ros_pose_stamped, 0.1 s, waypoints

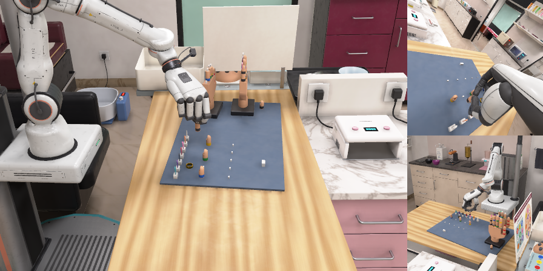R 575 1 104, 6 -6 -100, 65 -75 9, 0, tips 25 55 154, 27 76 156, 9 62 91, -14 59 81, -31 59 74. Base. Camera 714 -1308 823, -8 86 -50, 100 8 -2
pose: {position: {x: 0.5746, y: 0.0011, z: 0.1043}, orientation: {x: 0.936, y: 0.350, z: 0.018, w: 0.039}}
gripper: {position: 0.0000}
thumb: {thumb_x: 0.0247, thumb_y: 0.0553, thumb_z: 0.1536}
index: {index_x: 0.0268, index_y: 0.0763, index_z: 0.1557}
middle: {middle_x: 0.0094, middle_y: 0.0624, middle_z: 0.0907}
ring: {ring_x: -0.0143, ring_y: 0.0586, ring_z: 0.0812}
little: {little_x: -0.0306, little_y: 0.0588, little_z: 0.0737}
base: {forward: 0.0000, left: 0.0000, turn_left: 0.000}

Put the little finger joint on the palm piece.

pose: {position: {x: 0.5778, y: 0.0458, z: 0.1280}, orientation: {x: 0.915, y: 0.402, z: 0.019, w: 0.033}}
gripper: {position: 0.0001}
thumb: {thumb_x: 0.0262, thumb_y: 0.0642, thumb_z: 0.1491}
index: {index_x: 0.0283, index_y: 0.0679, index_z: 0.1509}
middle: {middle_x: 0.0093, middle_y: 0.0630, middle_z: 0.0901}
ring: {ring_x: -0.0142, ring_y: 0.0586, ring_z: 0.0814}
little: {little_x: -0.0302, little_y: 0.0591, little_z: 0.0731}
base: {forward: -0.0005, left: -0.0003, turn_left: 0.001}
